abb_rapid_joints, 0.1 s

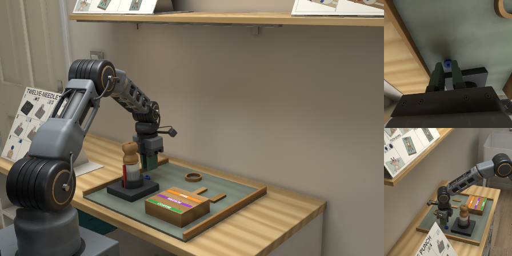R joints -17 45 80 0 55 23, 582 156 908, 1 0 -100, -11 -99 0, 18. Torso joints 499. Camera -500 -845 1464, 77 58 -28, 59 -80 -3
MoveAbsJ [-16.6,45.1,79.8,-0.2,54.8,23.2], vmax, fine, tool0;
g_MoveTo 17.8;
Set_torso [499.4];

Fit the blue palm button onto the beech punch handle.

MoveAbsJ [-16.6,45.7,79.9,-0.2,54.1,23.3], vmax, fine, tool0;
